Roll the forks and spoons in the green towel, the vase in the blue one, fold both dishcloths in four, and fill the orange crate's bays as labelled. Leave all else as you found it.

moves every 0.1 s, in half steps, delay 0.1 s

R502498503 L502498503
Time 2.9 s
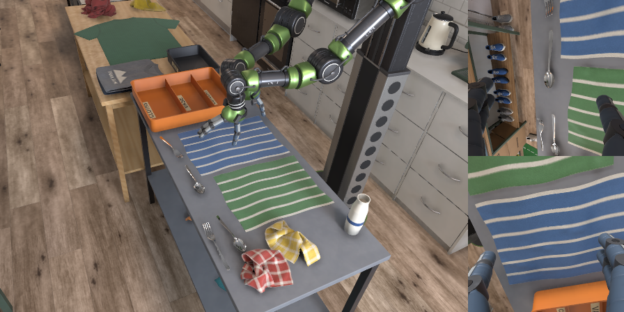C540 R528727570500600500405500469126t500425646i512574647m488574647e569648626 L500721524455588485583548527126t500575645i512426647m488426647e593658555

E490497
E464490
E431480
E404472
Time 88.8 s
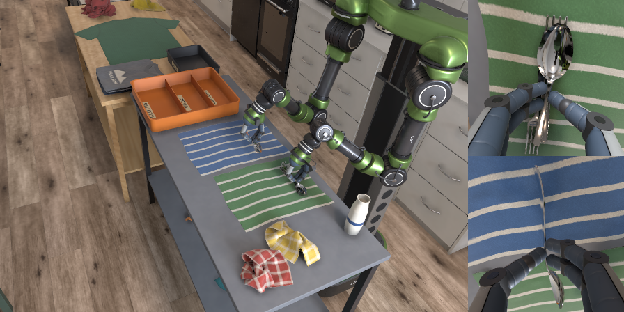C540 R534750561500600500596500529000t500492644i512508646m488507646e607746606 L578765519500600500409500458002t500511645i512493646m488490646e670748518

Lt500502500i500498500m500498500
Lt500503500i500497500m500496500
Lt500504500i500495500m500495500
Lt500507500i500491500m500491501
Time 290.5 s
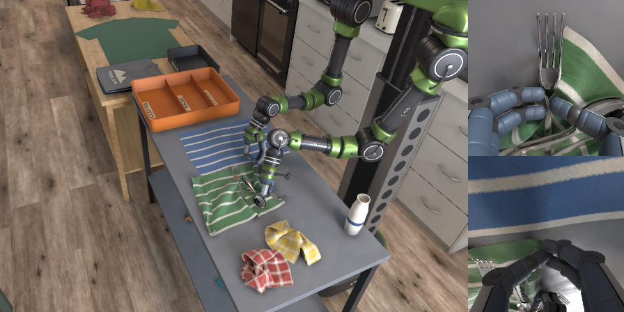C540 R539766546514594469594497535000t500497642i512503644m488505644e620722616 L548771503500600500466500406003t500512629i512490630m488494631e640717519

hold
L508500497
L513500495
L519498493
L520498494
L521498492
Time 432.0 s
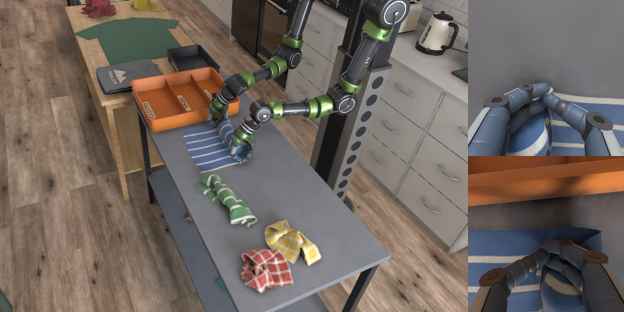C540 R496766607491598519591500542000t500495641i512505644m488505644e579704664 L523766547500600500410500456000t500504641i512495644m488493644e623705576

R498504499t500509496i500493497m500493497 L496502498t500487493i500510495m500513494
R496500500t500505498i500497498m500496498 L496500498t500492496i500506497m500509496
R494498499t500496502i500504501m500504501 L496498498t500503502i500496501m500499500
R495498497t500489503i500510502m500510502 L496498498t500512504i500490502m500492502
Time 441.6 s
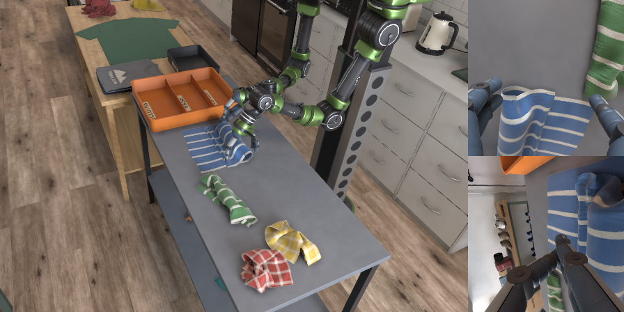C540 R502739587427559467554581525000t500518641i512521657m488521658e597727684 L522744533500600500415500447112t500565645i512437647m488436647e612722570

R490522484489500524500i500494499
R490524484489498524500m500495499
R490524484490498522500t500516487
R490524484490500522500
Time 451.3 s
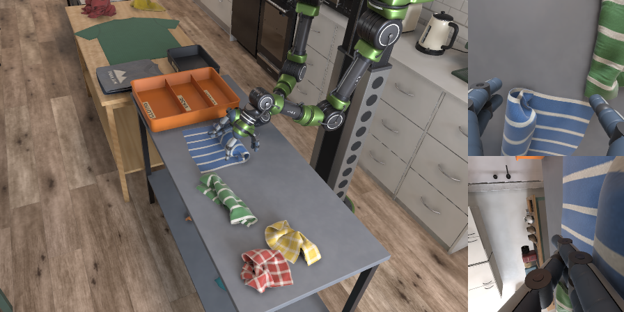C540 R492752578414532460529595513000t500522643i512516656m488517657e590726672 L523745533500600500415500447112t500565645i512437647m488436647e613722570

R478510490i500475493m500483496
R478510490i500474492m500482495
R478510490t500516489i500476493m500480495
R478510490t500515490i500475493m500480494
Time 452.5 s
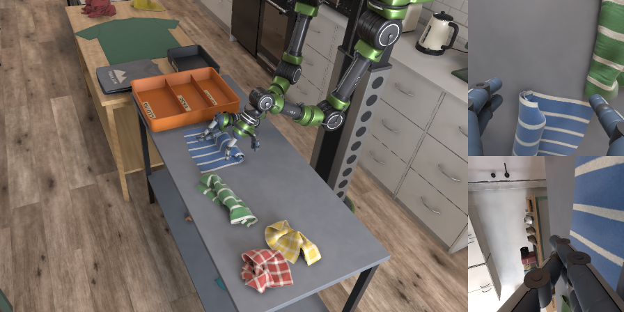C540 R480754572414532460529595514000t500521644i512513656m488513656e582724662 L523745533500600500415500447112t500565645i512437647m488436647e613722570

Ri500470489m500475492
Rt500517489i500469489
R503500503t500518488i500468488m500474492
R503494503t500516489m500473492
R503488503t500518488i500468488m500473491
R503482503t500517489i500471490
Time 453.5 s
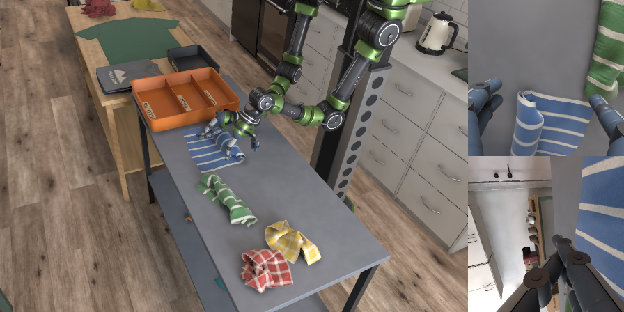C540 R481751573414531460528595513000t500522643i512517657m488517657e583724664 L523745533500600500415500447112t500565645i512437647m488436647e613722570

R541476521i500495498m500495498
R545478523i500492497m500492497
R547484522t500511492i500492497m500490496
R546490524i500492497m500492497
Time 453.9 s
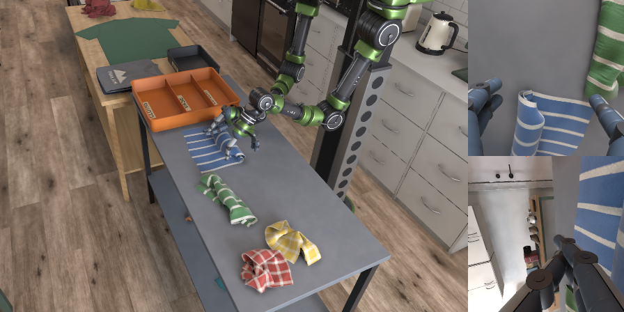C540 R488747576414531460528595514000t500524642i512518656m488518656e588726669 L523745533500600500415500447112t500565645i512437647m488436647e613722570

R547494522m500494497
R545498523t500512492m500494498
R545500523t500512491i500494499m500494499
R544500520i500494500
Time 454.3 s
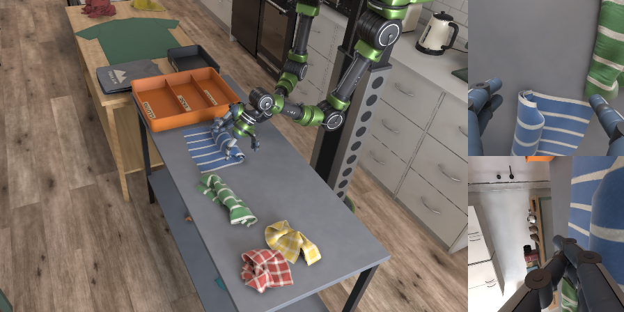C540 R496746580414531460528595513000t500525641i512517655m488517654e593726676 L523745533500600500415500447112t500565645i512437647m488436647e613722570

R529500513t500510492m500494500
R516500508t500511491i500493500
Rm500494500
Rt500513490i500493500
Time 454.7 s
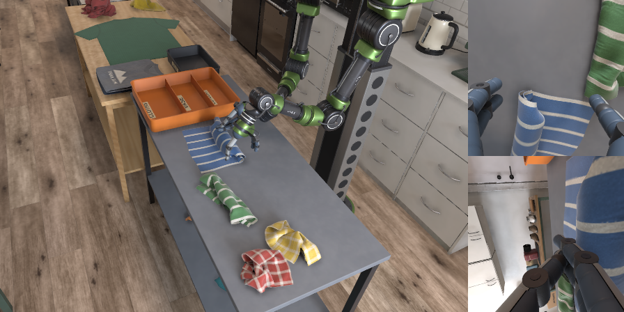C540 R501746582414531460528595513000t500524641i512518656m488518655e595727680 L523745533500600500415500447112t500565645i512437647m488436647e613722570

Rt500513489m500494500
Ri500492498m500494500
R502502501i500493498m500490498
R502506501t500515489m500493498
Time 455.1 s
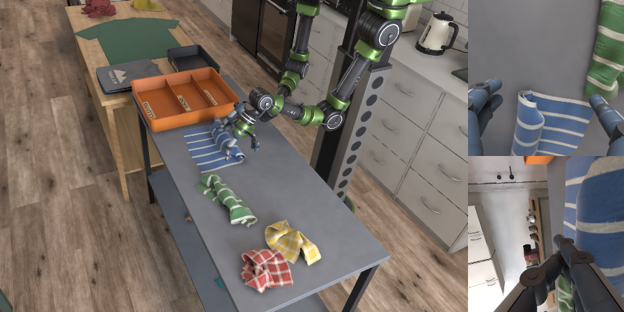C540 R501746582414531460528595513000t500523642i512518657m488518657e595727680 L523745533500600500415500447112t500565645i512437647m488436647e613722570

R502508501t500513491i500493497m500494498
R504510502t500512492i500495498m500493497
R503510503i500495499m500495498
R503510503i500496500m500496499
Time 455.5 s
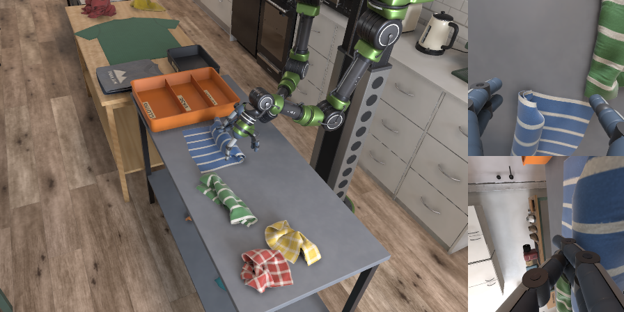C540 R501748582414531460528595513000t500524642i512517655m488517655e595727680 L523745533500600500415500447112t500565645i512437647m488436647e613722570

R503508503i500495500m500495500
R504510502t500513490i500493500m500494500
Rt500516488i500491499m500492499
Rt500518486i500488498m500491499
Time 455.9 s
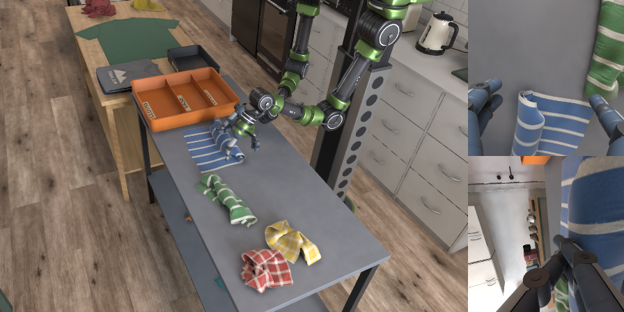C540 R502749582413530460527595513000t500523642i512518656m488517656e595727680 L523745533500600500415500447112t500565645i512437647m488436647e613722570

Rt500521483i500491499m500492499
Rt500523481m500493499
Rt500525479i500492499m500491498
R497508501t500527477
R485508495t500528475
R470508488t500529473m500490498
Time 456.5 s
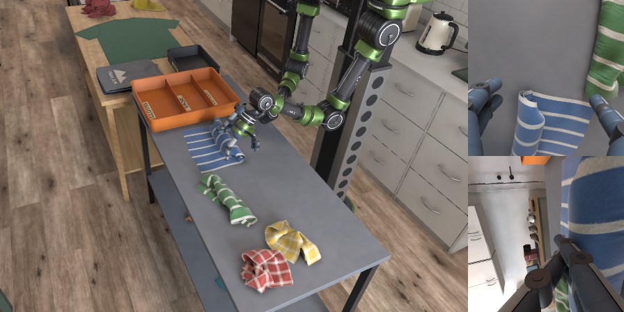C540 R501749582413530460527595513000t500524642i512519657m488517656e595727680 L523745533500600500415500447112t500565645i512437647m488436647e613722570

R464510483t500529473m500489498
R464510483t500530472m500488498
R464510483t500530472
R465508486t500530472i500488498m500487498
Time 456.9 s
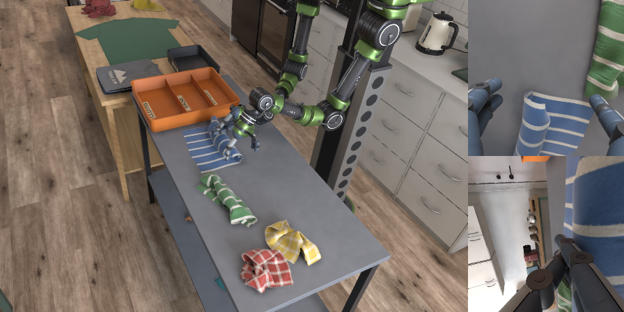C540 R496749579413530460527595513000t500525641i512520657m488518656e592726675 L523745533500600500415500447112t500565645i512437647m488436647e613722570

R465508484t500530472i500486498
R464508483t500529472i500484497m500485498
R462508482t500520482i500480496m500483497
R460508482t500513490i500478496
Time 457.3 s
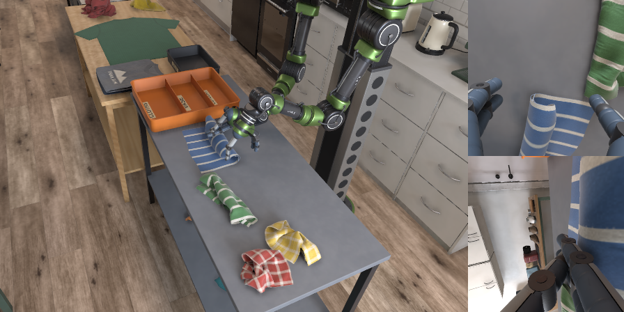C540 R489750576414531460528595513000t500528640i512523658m488521657e588726670 L523745533500600500415500447112t500565645i512437647m488436647e613722570

R458506481t500511492i500479496m500481496
R456506480t500512491i500479495m500481496
R460506482i500481496
R462506482i500489498m500482496
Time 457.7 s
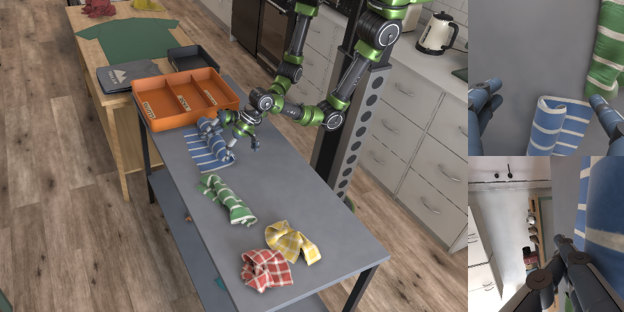C540 R481751573414531460528595513000t500524642i512518657m488517657e583724664 L523745533500600500415500447112t500565645i512437647m488436647e613722570

R465506484i500492498m500480495
R467506485t500515489i500491498
R469506486i500490498m500478495
R469506486t500515489i500490498m500477494
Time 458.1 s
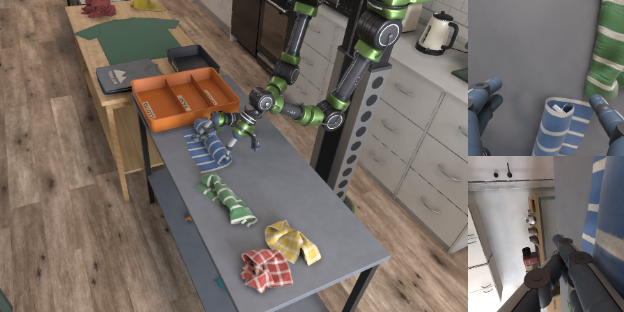C540 R475752569414531460528595514000t500523642i512517657m488516657e578722658 L523745533500600500415500447112t500565645i512437647m488436647e613722570

R469508486i500489498m500487497
R469508486i500487497m500491498
R469508486i500486497m500492498
R469508486i500485497m500492499
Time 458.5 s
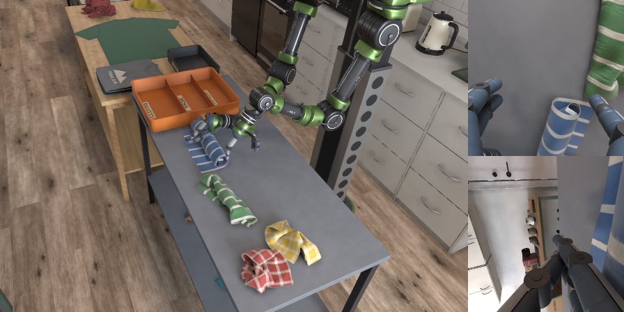C540 R469753567414531460528595514000t500523642i512517657m488517657e573719653 L523745533500600500415500447112t500565645i512437647m488436647e613722570

R469508486t500515489i500484497m500491498
R471508487i500483496
R482506492i500481495m500485497
R493504497i500477494m500488497
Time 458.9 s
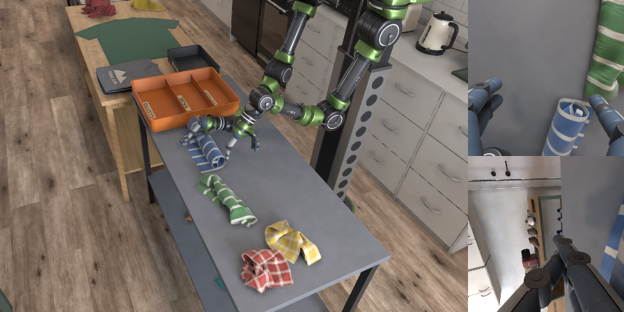C540 R463754564414532460529595514000t500523642i512518657m488517657e567716648 L523745533500600500415500447112t500565645i512437647m488436647e613722570

Rm500485496
R503502503m500486497
Ri500478494m500484496
Ri500476493m500483496
R503496503i500475493m500482496
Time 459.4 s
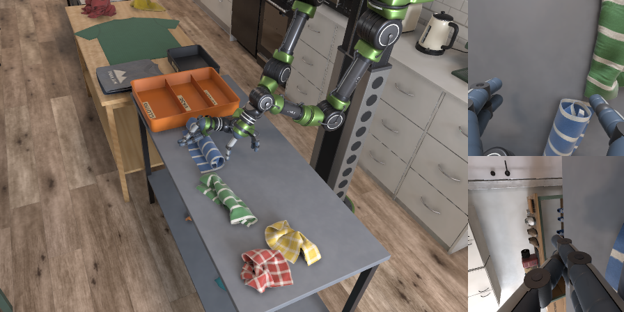C540 R461754563414532460529595514000t500523643i512516657m488515656e565715646 L523745533500600500415500447112t500565645i512437647m488436647e613722570

R503492503m500482496
R503486503i500474492m500483496
R504480502i500489497
R507478503i500493499m500491498
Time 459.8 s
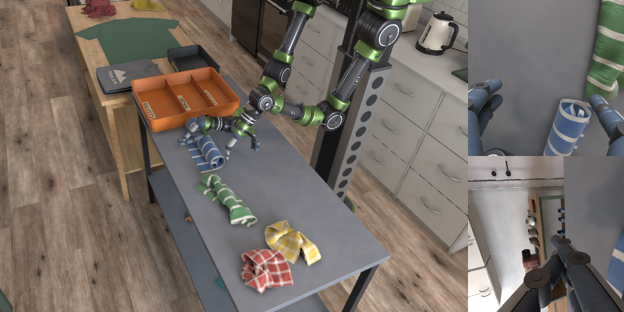C540 R461753563414531460528595514000t500522643i512514656m488515657e566715647 L523745533500600500415500447112t500565645i512437647m488436647e613722570

R513478506i500495499m500494499
R520478509t500515489i500495499m500494499
R526478514t500514490i500495498m500495498
R536478519i500491497m500495498
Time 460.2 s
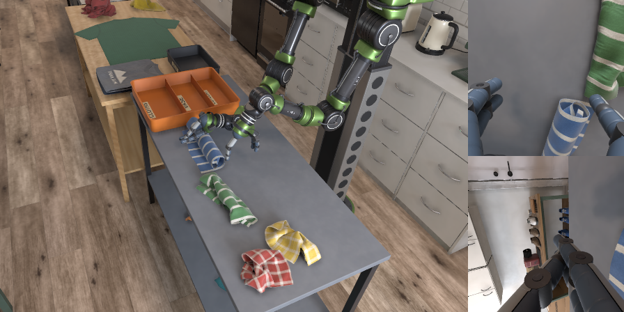C540 R463749564414531460528595514000t500524642i512518657m488518657e569717650 L523745533500600500415500447112t500565645i512437647m488436647e613722570

R543480522t500513491i500492497m500496497
R548484524t500511492i500489496m500496497
R552490526t500510493i500493497m500495497
R555496525t500509493
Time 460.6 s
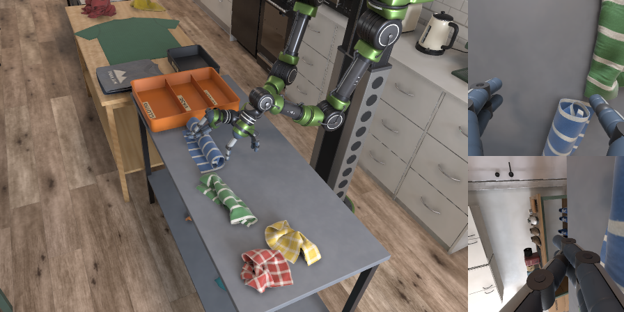C540 R471746568414531460528595514000t500526641i512517655m488517655e575721656 L523745533500600500415500447112t500565645i512437647m488436647e613722570

R553498524i500494497m500496498
R537498519i500494497m500496498
Rt500509493i500495497m500496497
hold
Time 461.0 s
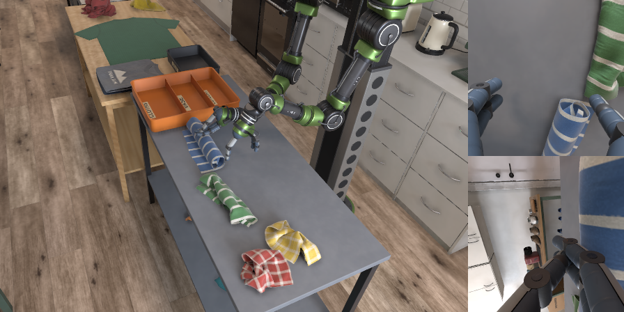C540 R479746572414531460528595514000t500527640i512517653m488517653e582724663 L523745533500600500415500447112t500565645i512437647m488436647e613722570

Rt500508494
Ri500496498m500497498
Rt500507495
R500500500t500506495i500496498m500497499
R496502498t500505496m500497500
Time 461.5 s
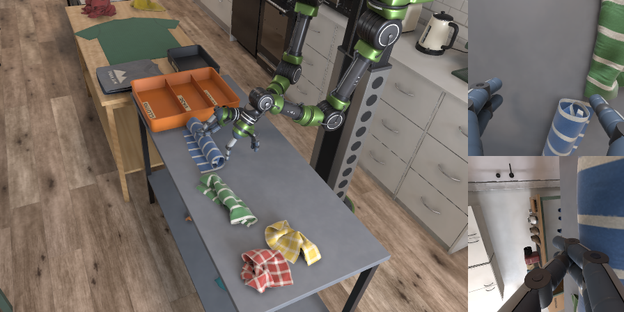C540 R479746572414531460528595513000t500528639i512517652m488517651e582724663 L523745533500600500415500447112t500565645i512437647m488436647e613722570

R495504497
R493504497t500507495i500496499m500497500
R495504497t500507495i500497500
R495504497t500506495
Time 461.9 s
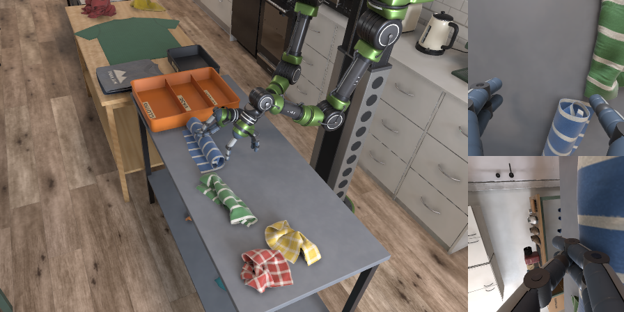C540 R478747571414531460528595513000t500528639i512517651m488517652e581724662 L523745533500600500415500447112t500565645i512437647m488436647e613722570

R494504499t500506495i500496500
R494504499i500496500m500497499
Rt500508494i500495501m500496500
Rm500496501
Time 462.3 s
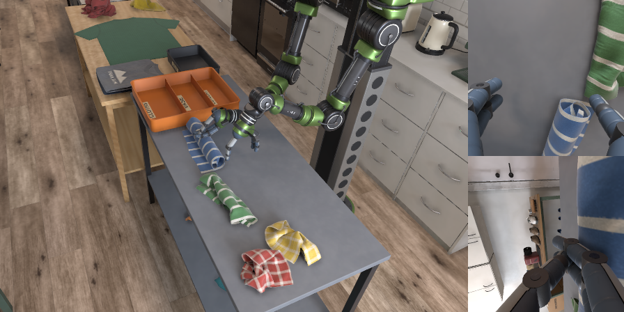C540 R476748570414531460528595513000t500527639i512517653m488516652e580723661 L523745533500600500415500447112t500565645i512437647m488436647e613722570

Rt500510493i500494501m500495501
Rt500511492m500494501
Rt500511492i500493500m500495500
Rm500495500
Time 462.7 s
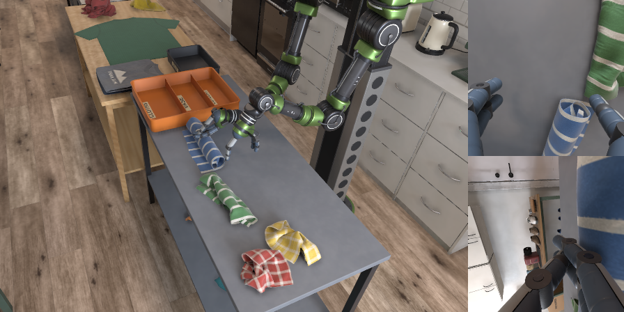C540 R476748570414531460528595513000t500526641i512518655m488517655e580723661 L523745533500600500415500447112t500565645i512437647m488436647e613722570

hold
R502500501t500511492
R502502501t500510493m500495499
R502506501i500493498m500496498
R502508501t500509494i500494498
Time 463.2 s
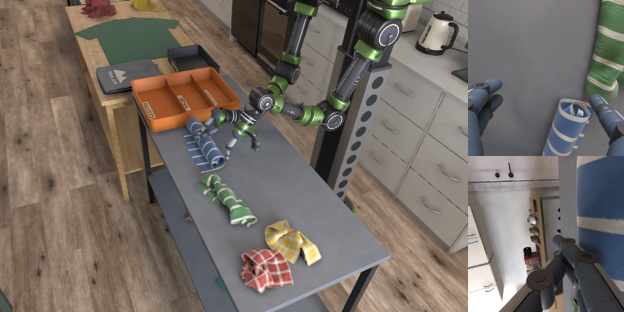C540 R476748570414531460528595513000t500525641i512517655m488517655e580723661 L523745533500600500415500447112t500565645i512437647m488436647e613722570

R500510500t500509493m500496499
Rt500510493i500493499m500495500
R501508503m500494500
Rt500512491i500492500m500493500
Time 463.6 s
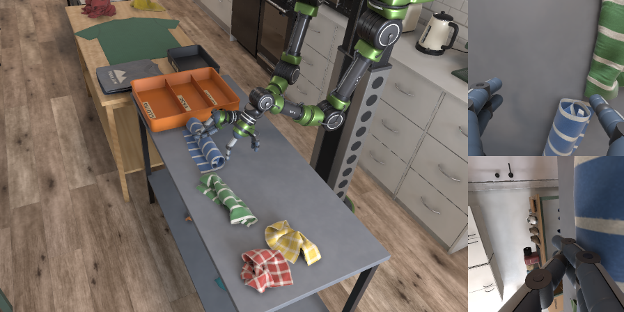C540 R476749570414531460528595513000t500525641i512516655m488516655e579723660 L523745534500600500415500447112t500565645i512437647m488436647e613722570

Ri500491499m500492500
Ri500490499
R502502501t500513491i500489498m500491499
R491502496t500514490i500485498m500490499
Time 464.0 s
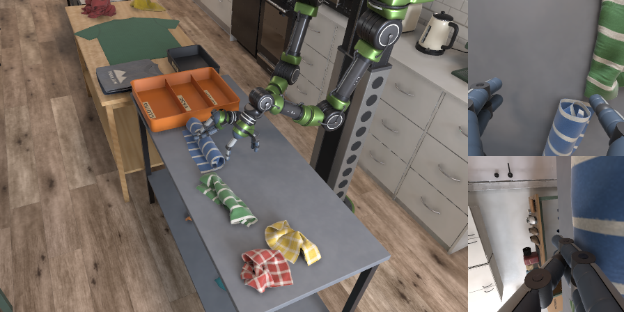C540 R476750570414531460528595513000t500524642i512516656m488517657e580723660 L523745533500600500415500447112t500565645i512437647m488436647e613722570

R480502491t500514490i500486498
R468504488t500513491m500486498
R465502486i500492499m500485498
R465502484i500493499m500491499
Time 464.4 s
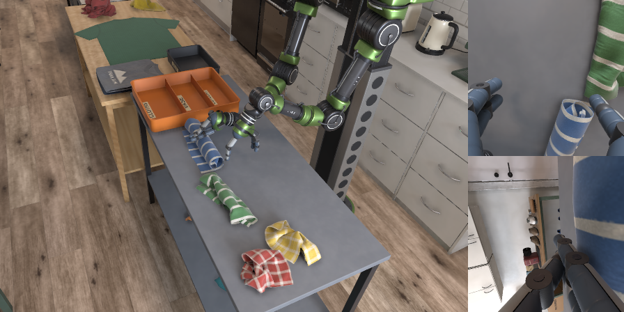C540 R472750568414531460528595513000t500524642i512519657m488519657e577722657 L523745533500600500415500447112t500565645i512437647m488436647e613722570

R465500484i500493499m500493499
R465502484
R466504487i500492499m500493499
R471504487t500513491i500492498m500493498
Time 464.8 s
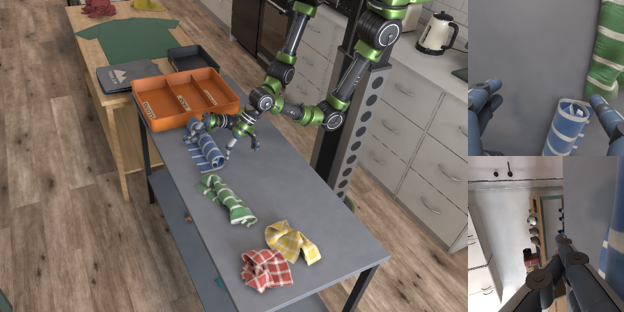C540 R465751565414530460527595513000t500524642i512521658m488520657e571719652 L523745533500600500415500447112t500565645i512437647m488436647e613722570

R473502487i500492498
R473502487t500512492i500492497m500495498
R473502487m500496497
R473504487t500512491i500493496m500495497
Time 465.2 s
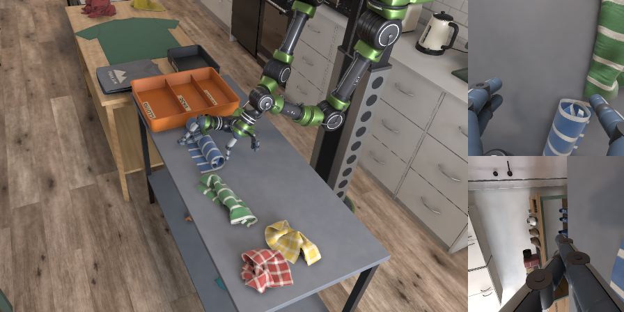C540 R460752563414530460527595513000t500525641i512520657m488518656e566715647 L523745533500600500415500447112t500565645i512437647m488436647e613722570

R474502490t500510492i500491495m500495497
R474504490t500509493i500492496m500495497
R476502491t500510492i500493497
R484500492t500509493
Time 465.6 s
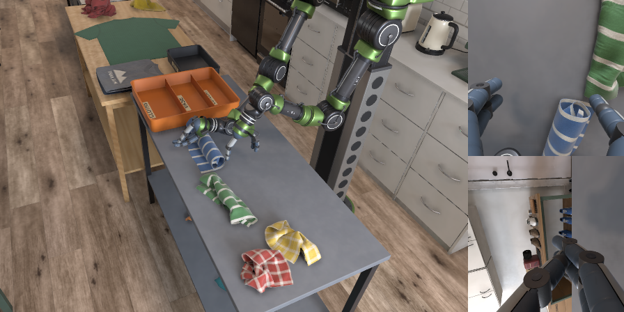C540 R455753560414530460527595513000t500526640i512516653m488517653e559709641 L523745533500600500415500447112t500565645i512437647m488436647e613722570

Ri500495497m500496498
Rm500497498
Ri500496497m500497497
Rt500508494
hold
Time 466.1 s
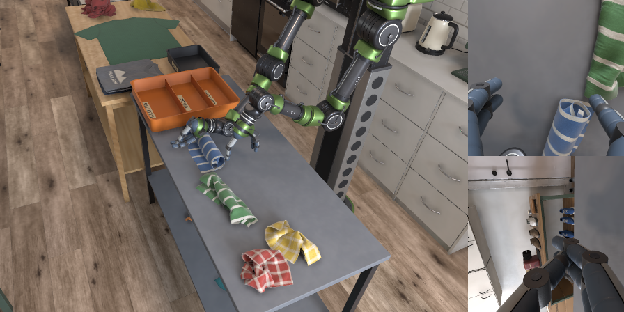C540 R453753559414531460528595513000t500528639i512516651m488517651e556706638 L523745533500600500415500447112t500565645i512437647m488436647e613722570

hold
Rt500506496
R503496503t500506495i500496499m500497500
Rt500506496
Rt500505496m500497501
Rt500506495
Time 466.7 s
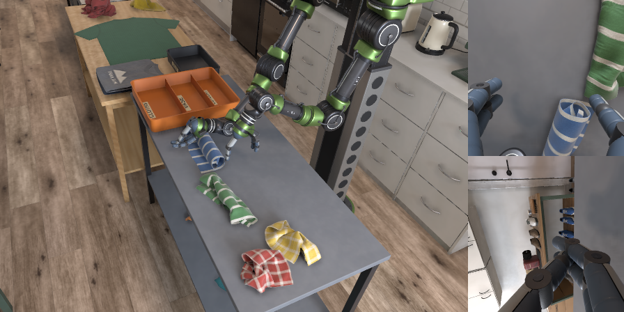C540 R453753560414531460528595513000t500528639i512517651m488517651e556706638 L523745533500600500415500447112t500565645i512437647m488436647e613722570

Ri500496500
hold
R503492503t500508494m500497499
R503482503i500497500
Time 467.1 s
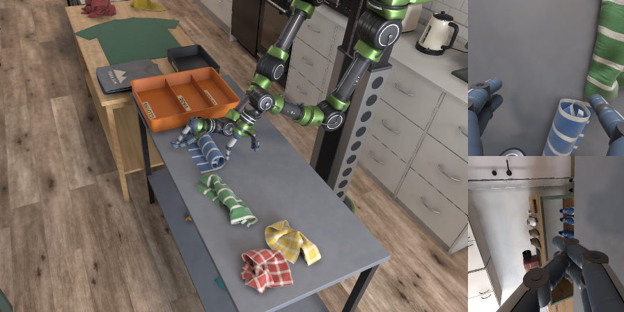C540 R453753560414531460528595513000t500527639i512516652m488517653e556706638 L523745533500600500415500447112t500565645i512437647m488436647e613722570

R505476504
R508472506t500507494
R518474508t500507495
R527476513
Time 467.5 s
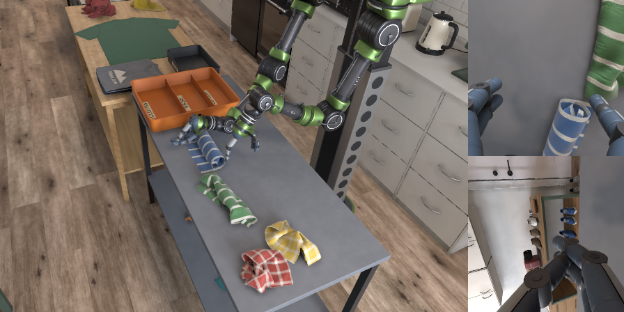C540 R454750560414531460528595514000t500527639i512517652m488517652e559709641 L523745533500600500415500447112t500565645i512437647m488436647e613722570

R538478518
R545480523t500507495
R548482524
R550486525m500498499
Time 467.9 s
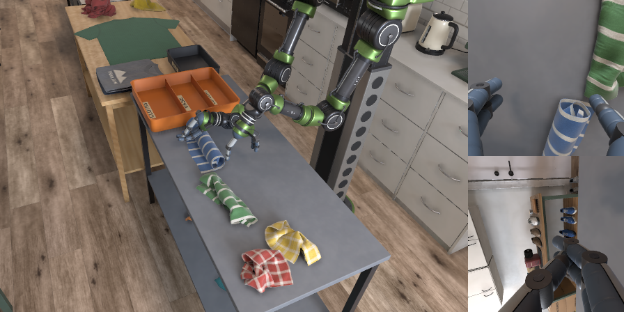C540 R460746563414531460528595514000t500527640i512517652m488517652e566716648 L523745533500600500415500447112t500565645i512437647m488436647e613722570

R548490524
R548494524i500496499
R546498524
R545500523
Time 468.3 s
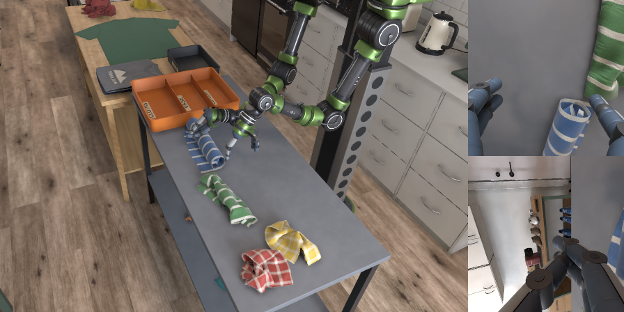C540 R469745567414531460528595514000t500528640i512517652m488517652e574720655 L523745533500600500415500447112t500565645i512437647m488436647e613722570

R542502519t500506495m500498500
R538504518m500498501
R533506515t500505496
R523508513t500506496
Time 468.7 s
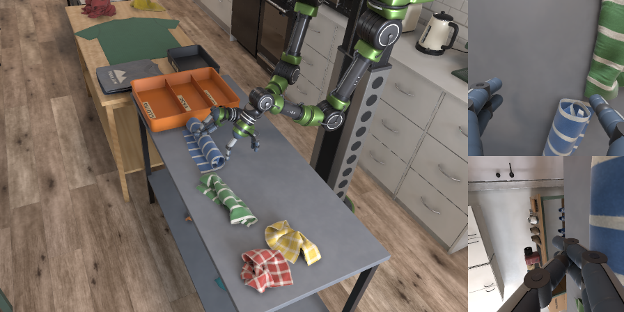C540 R476745570414531460528595514000t500527640i512517652m488517653e580723661 L523745533500600500415500447112t500565645i512437647m488436647e613722570

R514510508t500507495i500497498
R509512504t500507495i500497499
R505512503
R504510502i500497500
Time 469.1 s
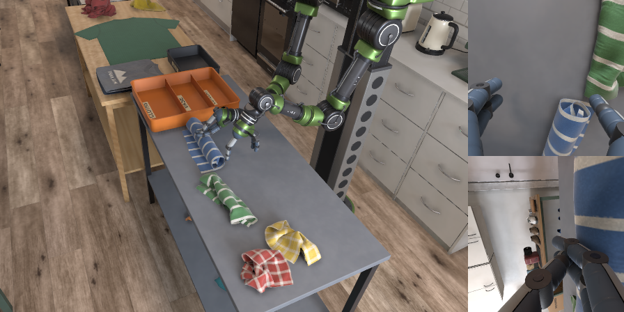C540 R478748571414531460528595513000t500527640i512516652m488517653e582724663 L523745533500600500415500447112t500565645i512437647m488436647e613722570

R502510501i500496501m500497500
R502514501t500508494i500495501m500495500
R502516501t500509494i500493501m500494501
Rt500512492i500492501m500493501
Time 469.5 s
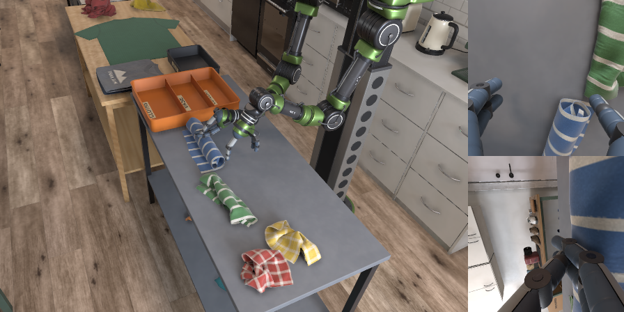C540 R479749571413530460527595513000t500526641i512515654m488515654e582724662 L523745534500600500415500447112t500565645i512437647m488436647e613722570

Rt500515489i500492500m500493500
Rt500517487i500491500
Rt500519485i500489499m500491499
R503508503t500521483i500488498
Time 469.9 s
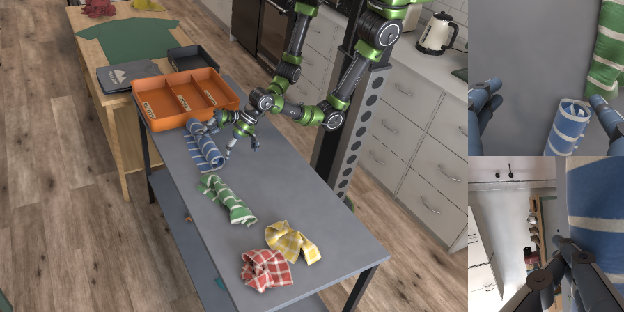C540 R478749571414530460527595513000t500525642i512517656m488515655e581723662 L523745533500600500415500447112t500565645i512437647m488436647e613722570

R497508501t500523481i500485497m500490499
R486508496t500525478i500484497m500490499
R476508489t500527476i500483497m500489498
R471508487t500529474i500484497m500485497
